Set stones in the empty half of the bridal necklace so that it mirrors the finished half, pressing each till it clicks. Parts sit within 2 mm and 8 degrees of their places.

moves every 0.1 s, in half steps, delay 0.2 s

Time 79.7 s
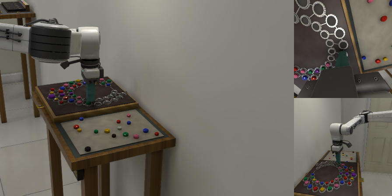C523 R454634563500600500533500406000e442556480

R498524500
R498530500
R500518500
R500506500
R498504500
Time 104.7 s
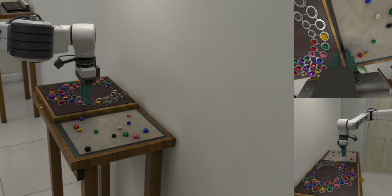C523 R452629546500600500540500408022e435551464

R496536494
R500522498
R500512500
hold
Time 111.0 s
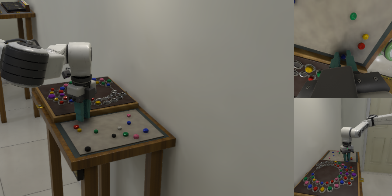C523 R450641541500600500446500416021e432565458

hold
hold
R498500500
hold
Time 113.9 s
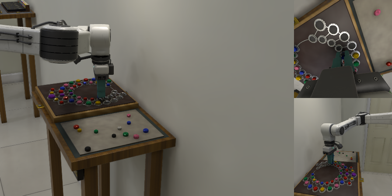C523 R462633574500600500520500402012e445560490

R500520500
R500524500
R500528500
R500518500
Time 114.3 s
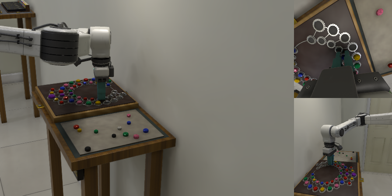C523 R462635574500600500520500402012e445562491

R500504500
R500500500
hold
R500498500
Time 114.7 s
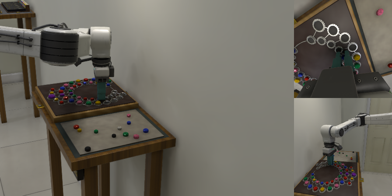C523 R462635574499600500520500402012e445562491

hold
hold
R500498500500500500510
R500498500500500500505
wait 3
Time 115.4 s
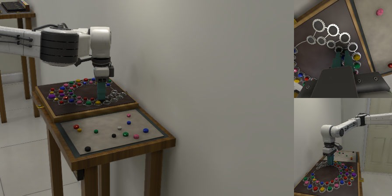C523 R462635574500600500520500402012e445562491

hold
R498494500
R498484500
R498478492500494500500
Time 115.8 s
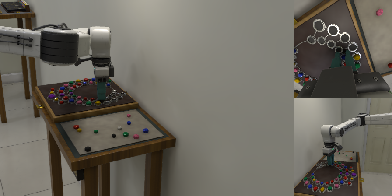C523 R462635574500600500520500402017e445562491

R493478478500484500500e497480480
R487484462500474500508e491480462
R482490449500466500500e486482448
R480494439500462500500
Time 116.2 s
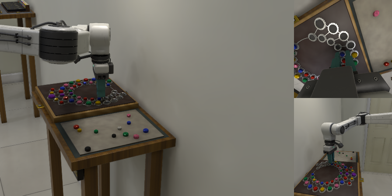C523 R461631571500600500527500404017e444558486

R478496435500460500500
R476498433500460500500
R476502433498462500500
R478504435498462500500
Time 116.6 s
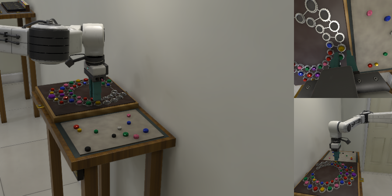C523 R458630560500600500550500413025e441557476

R478506435500462500500e468492439
R478508435500462500500e466488441
R476512435500462500500
R478516439500462502500
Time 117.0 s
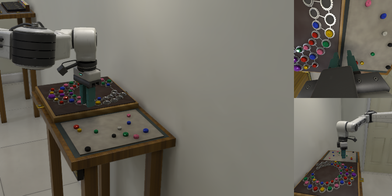C523 R453631546500600500572500430025e435556463

R480520443500462500500
R485522456500464500500
R489524470498468500500
R496522486498478500500
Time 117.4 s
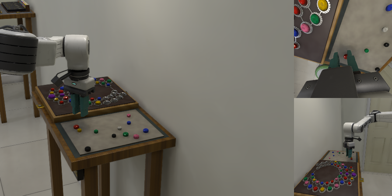C523 R448634533500600500588500453025e427555452

R498518494500490500500
R500510498
R500504500
hold
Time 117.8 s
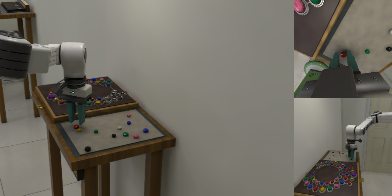C523 R447638529500600500595500468025e425557449

hold
hold
R500506500
R500512500
R500512500
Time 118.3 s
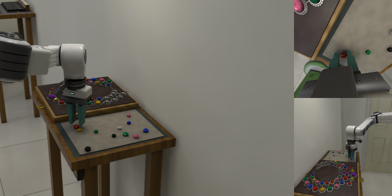C523 R447639529500600500595500468025e425558449

R500508500
hold
hold
R500500500500500500475
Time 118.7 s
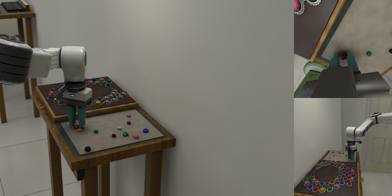C523 R447641529500600500595500468025e425559449

hold
hold
hold
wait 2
R500496498
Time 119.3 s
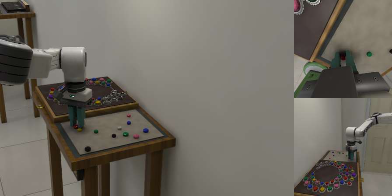C523 R447642529500600500595500468017e425560449

R500486498
R500476502
R506466514500508500500
R515460528500516500500e519472523
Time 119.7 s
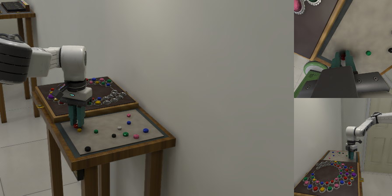C523 R447640529500600500595500468017e425559449

R528462549500522500500
R540470569500526500500
R545480581500528500500
R547482583500528500500
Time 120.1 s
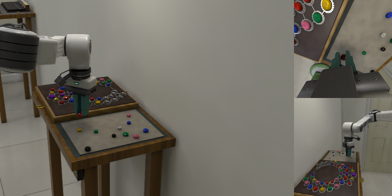C523 R453632539500600500589500454017e431554457

R547488581500528500500e541498579
R547494581500528500500
R543498577500528500500
R538502571500528498500
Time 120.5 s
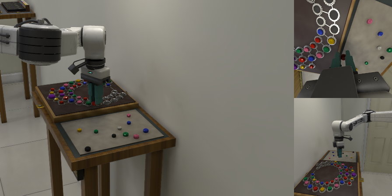C523 R461630554500600500579500439017e438555470

R532510555502524498500
R523514537502520498500
R511516518500512500500
R502512506
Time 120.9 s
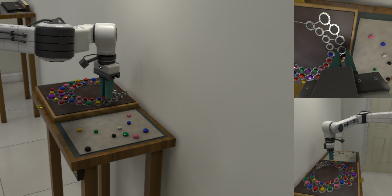C523 R469631567500600500566500425017e444557485

R500506500e500494502
Re500494500
hold
hold
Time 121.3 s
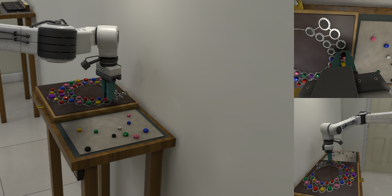C523 R470632569500600500564500423017e444559488

hold
hold
R500504502
R500510502
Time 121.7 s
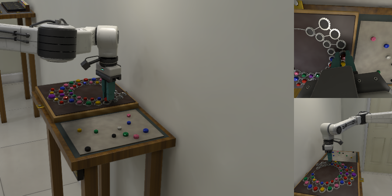C523 R469633569500600500564500423017e444558488

R500516502
R498520500
R498526500
R500528500
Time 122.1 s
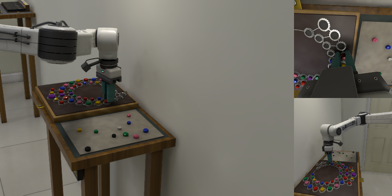C523 R470635569500600500564500423017e445560488

R500516500
R500504500
R500500500
R500498500
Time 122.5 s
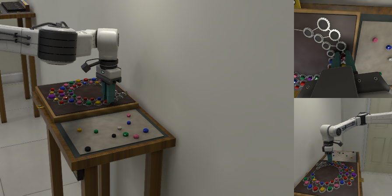C523 R469635569500600499564500423017e445560489

hold
hold
R500498500500500500510
R500498500500500500505
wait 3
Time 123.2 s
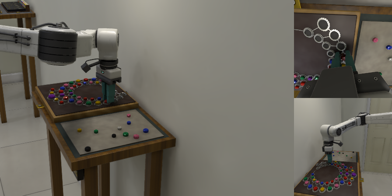C523 R469635569500600500564500423017e445561488

hold
hold
hold
R500492500
R500478500e500482498
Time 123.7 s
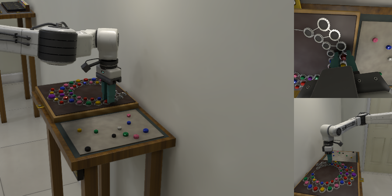C523 R469635569500600500564500423022e445561488

R508470492500502500500e500476494
R525468479
R549478464500504500500
R566494452500506500500
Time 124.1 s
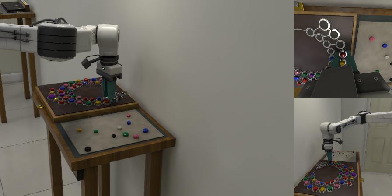C523 R471631568500600500563500423022e444558488

R574512446500506500500e495508482
R570526448500506500500e496514488
R555536460e496520492
R533540475500504498500e500524500
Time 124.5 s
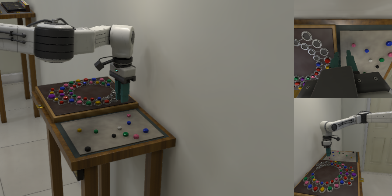C523 R485631558500600500561500420022e444557484

R516534487500504498500e500520502
R506524496e500514502
R502510500
hold
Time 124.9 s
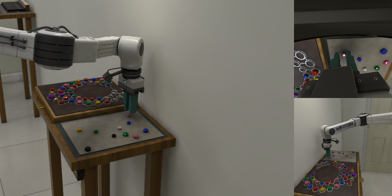C523 R491638553500600500558500419022e443562484

hold
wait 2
R500506500
R500512500
R500512500
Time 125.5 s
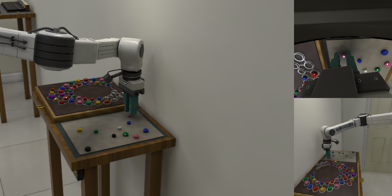C523 R491639553500600500558500419022e443563484

R500506500
hold
hold
R498500498500500500479
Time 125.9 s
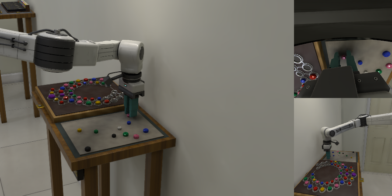C523 R491641553500600500558500419022e443564484

hold
hold
hold
hold
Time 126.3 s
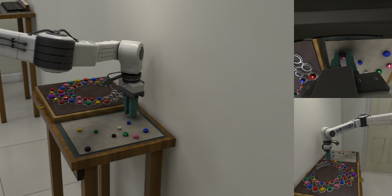C523 R491641553500600500558500419015e443564484

hold
R500498500
R500488500
R498476502
R492464508
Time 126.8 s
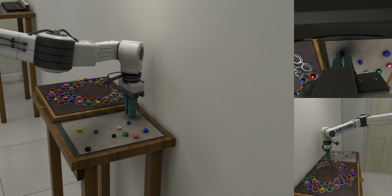C523 R491641553500600500558500419012e443564484

R481458521
R463458539e504474512
R448466556e507474522
R438476566e509482528
